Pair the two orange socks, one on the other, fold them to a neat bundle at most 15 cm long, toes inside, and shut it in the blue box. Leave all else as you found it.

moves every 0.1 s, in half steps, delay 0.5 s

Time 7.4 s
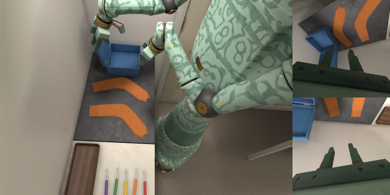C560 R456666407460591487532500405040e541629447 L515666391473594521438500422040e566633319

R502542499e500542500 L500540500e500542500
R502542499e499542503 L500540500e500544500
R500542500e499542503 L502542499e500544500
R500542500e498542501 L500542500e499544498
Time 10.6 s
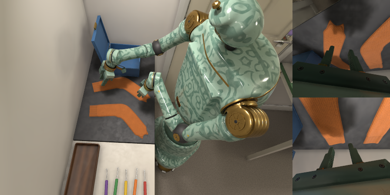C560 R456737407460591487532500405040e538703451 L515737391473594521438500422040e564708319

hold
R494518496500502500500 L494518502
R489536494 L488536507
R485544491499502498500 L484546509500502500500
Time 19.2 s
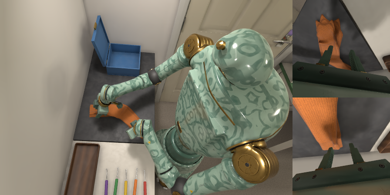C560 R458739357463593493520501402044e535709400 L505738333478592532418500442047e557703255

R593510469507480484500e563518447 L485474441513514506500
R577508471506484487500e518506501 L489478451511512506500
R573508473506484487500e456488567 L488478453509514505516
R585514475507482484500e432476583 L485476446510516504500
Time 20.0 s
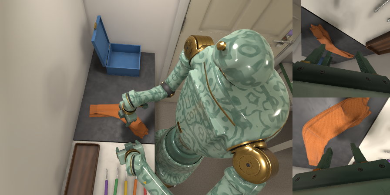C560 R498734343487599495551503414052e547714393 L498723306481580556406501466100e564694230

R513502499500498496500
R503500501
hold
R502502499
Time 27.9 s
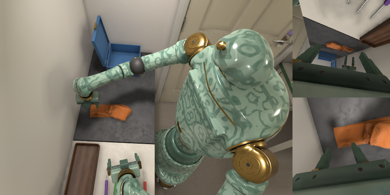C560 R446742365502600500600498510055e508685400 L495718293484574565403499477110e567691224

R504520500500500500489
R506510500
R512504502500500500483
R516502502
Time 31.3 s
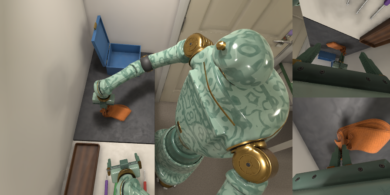C560 R467740366487599501599513501007e523696417 L495718293484574565403499478110e567690224

R570530498502506521500
R551540497501506519500
R532542498500504517508
R519530499500502511500
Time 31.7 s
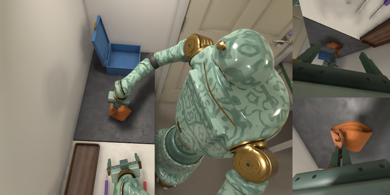C560 R484737365474597502596526496007e534700425 L495717293484574565403499478110e567690224

R516514498500502506514
R516504498
R516500498500500500509
R518500497
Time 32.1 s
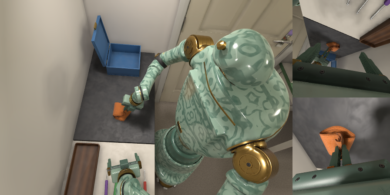C560 R496745365461592504592540493015e545704429 L495718293484574565403499477110e567690224

R524500495
R528500495
R527500498
R519500499
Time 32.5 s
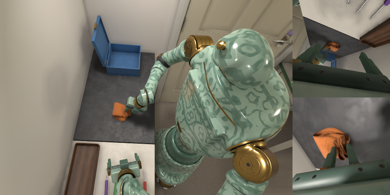C560 R499746364458591504590542492038e548705429 L495718293484574565403499477110e567690224

R506500500500500500503
hold
hold
R500498500
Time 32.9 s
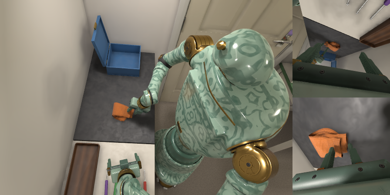C560 R505746363458591504590542492038e551706429 L495718293484574565403499477110e567690224

hold
hold
hold
hold
R498482501496508491511
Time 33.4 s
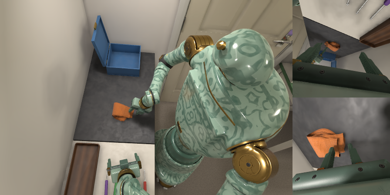C560 R505747363458591504590542492038e551706429 L495718293484574565403499477110e567690224

R496464501493516481528
R494452500490528474500
R490448502487540473509e477514453
R484458502487548477500e446490483
R480474504490554485507e424464515
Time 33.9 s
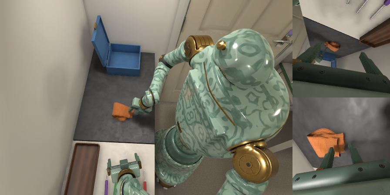C560 R505745363461592504591539490052e551706428 L495718293484574565403499477110e567690224

R481484506492558490500e421448530
R481488507493558492506e431446532
R481490507493558492500e452460519
R483492507493558492507
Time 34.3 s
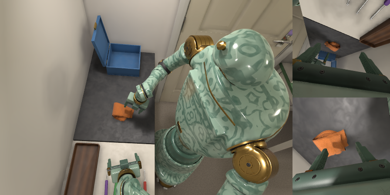C560 R503735364479598503590521462078e546708421 L495718293484574565403499477110e567690224

R483492507493558492500
R483492505493558492506
R481492506493558494500e486488502
R483492505493558494506e488490503
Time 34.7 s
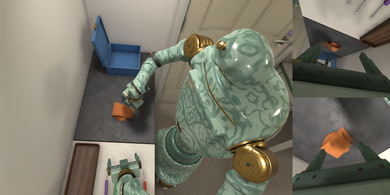C560 R498733365487599505567512427091e532698427 L495718293484574565403499477110e567690224

R482490503491556493500e489488504
R484492502491552493500e489488504
R490494502496534495500e494492502
R496498501e498498501
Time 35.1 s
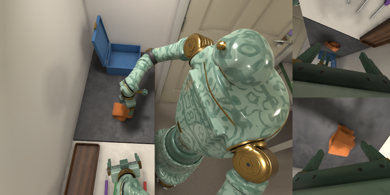C560 R495731366494600504531506405104e527694427 L495718293484574565403499477110e567690224

hold
hold
R494520496498502501500
R487546494
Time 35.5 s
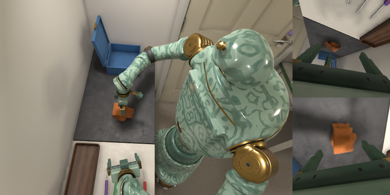C560 R491730367500600500495500400110e525692428 L495718293484574565403499477110e567690224

R485566491500504500500
R484574492
R489570494501502502500
R494560496e526528479
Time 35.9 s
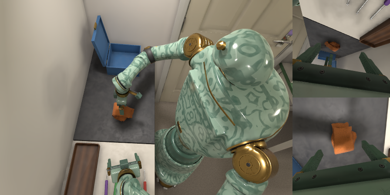C560 R490732367500600500494500400110e526693427 L495718293484574565403499477110e567690224

R499550496e524522484
R500542500
R500524500
hold
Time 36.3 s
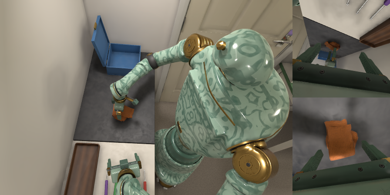C560 R487746365500600500492500400110e531700422 L495718293484574565403499477110e567690224

R502502499
R502502499498500501480
hold
hold
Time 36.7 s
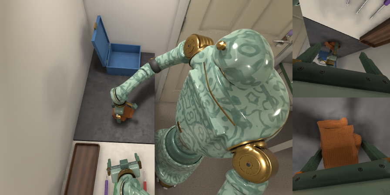C560 R487755365500600500492500400110e534703419 L495718293484574565403499477110e567690224

R500502500
R500502500499500498490
R500502500499500498490
R502502499500500500490
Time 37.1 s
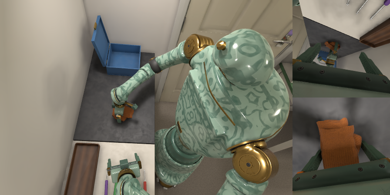C560 R487755365499600500492500400090e535703419 L495718293484574565403499477110e567690224

hold
hold
R502500499498500501490
R502500499498500501490
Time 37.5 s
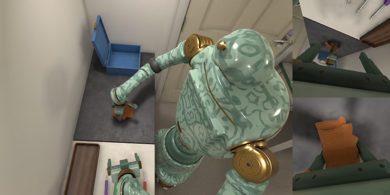C560 R487755365500600500492500400080e534703419 L495718293484574565403499477110e567690224

R500500500500500500491
hold
hold
hold
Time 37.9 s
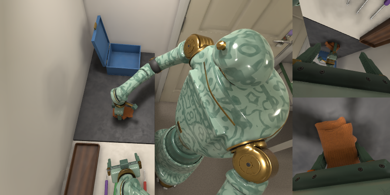C560 R487755365499600500492500400060e534703419 L495718293484574565403499477110e567690224

R500500500500502500490
hold
R502498499
R502482499
R501460502
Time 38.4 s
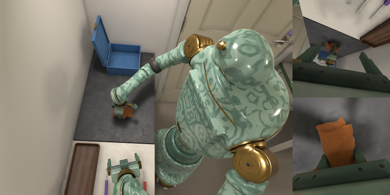C560 R487755365499600500492500400052e534703419 L495718293484574565403499477110e567690224

R501436504
R505422507
R508414510
R510410515499498498500
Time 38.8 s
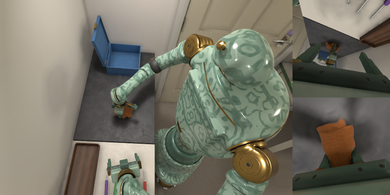C560 R487755365500600500491500400042e534703419 L495718293484574565403499477110e567690224

R512408519e464446540
R515412522e466442539
R515426520e473446535
R510450515
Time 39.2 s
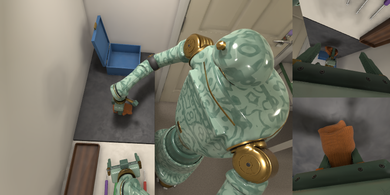C560 R488741366499600500491500400042e529697424 L495718293484574565403499477110e567690224

R506472509
hold
hold
hold
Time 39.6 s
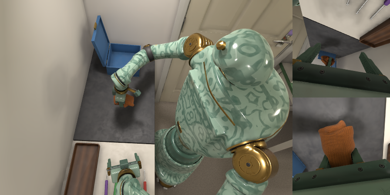C560 R490722370499600500492500400042e522686432 L495718293484574565403499477110e567690224

hold
hold
hold
hold
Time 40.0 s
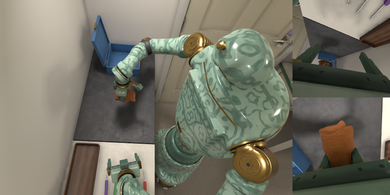C560 R491717371500600500492500400042e521683434 L495718293484574565403499477110e567690224

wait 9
R497500503
R490500513498500501500
R483502526497500499500e515508511
R474504543496500500500e524512516
R468506560496500500500e532512521
R465506579496500500500e538512526
R466508598496500500500e544512530
R470510618497500499500e550508534
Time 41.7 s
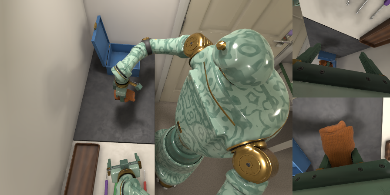C560 R490717373500600499492499400042e522683435 L495718293484574565403499477110e567690224

R478510634500498500500e553504535
R487508645e555500536
R497504652503498501500e554496537
R508498654503498501500e553490535
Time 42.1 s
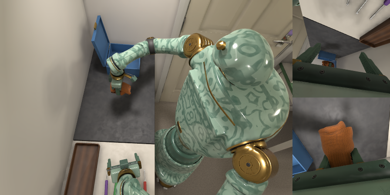C560 R482719387501600495492495400042e530686441 L495718293484574565403499477110e567691224

R517494650505496502500e549488532
R524488635507496501500
R529486620507496501500
R528484601507496501500
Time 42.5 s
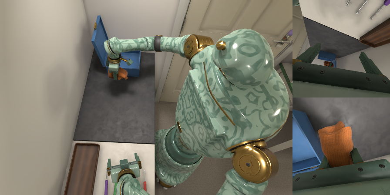C560 R478721416502600494493494400042e542686448 L495718293484574565403499477110e567690224

R522486575
R516490552504498500500
R509494527
R504498509
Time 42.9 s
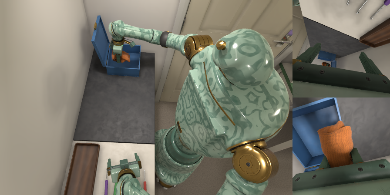C560 R482719447501600497496497400042e552683455 L495718293484574565403499477110e567690224

R501498502
hold
hold
hold
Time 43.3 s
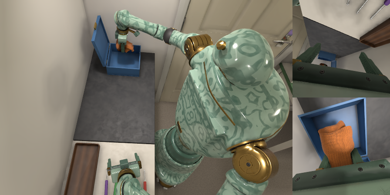C560 R486717462500600499498499400042e555682457 L495718293484574565403499477110e567690224

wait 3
R499520498e504504499
R496544500e505514491
R494568500501500502500
R493584499
R495590498
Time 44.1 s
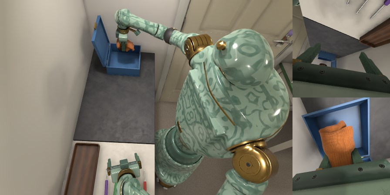C560 R486717462500600500498500400042e555682457 L495718293484574565403499477110e567690224

R499588498
R500576500
R500562500
R499550498
